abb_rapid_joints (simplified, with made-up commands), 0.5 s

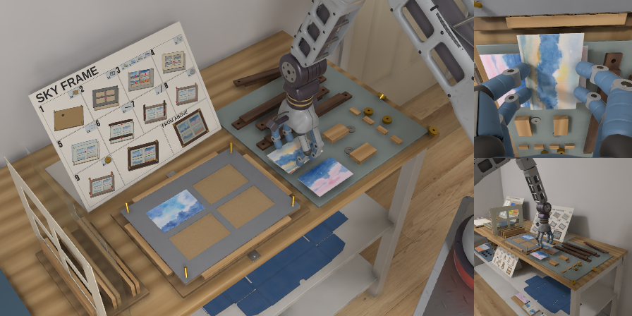R joints 25 54 104 -1 22 -3, 678 -228 875, 0 -1 -100, 94 -35 0, 55, tips 18 -35 146, 18 36 146, -18 36 146, -18 -38 146. Torso joints 560. Base. Camera 273 751 1919, 35 -60 -72, -86 -50 0
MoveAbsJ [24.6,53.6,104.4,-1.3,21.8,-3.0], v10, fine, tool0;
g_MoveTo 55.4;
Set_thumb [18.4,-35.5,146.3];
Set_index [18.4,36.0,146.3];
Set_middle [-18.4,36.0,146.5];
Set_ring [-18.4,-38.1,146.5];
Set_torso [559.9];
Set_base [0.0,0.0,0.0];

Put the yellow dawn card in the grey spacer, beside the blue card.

MoveAbsJ [10.5,52.6,105.6,-0.7,21.7,10.5], v300, fine, tool0;
g_MoveTo 40.7;
Set_thumb [18.4,-31.2,145.9];
Set_index [18.4,27.6,145.3];
Set_middle [-18.4,26.4,145.2];
Set_ring [-18.4,-26.9,145.1];
Set_base [0.0,0.1,0.0];
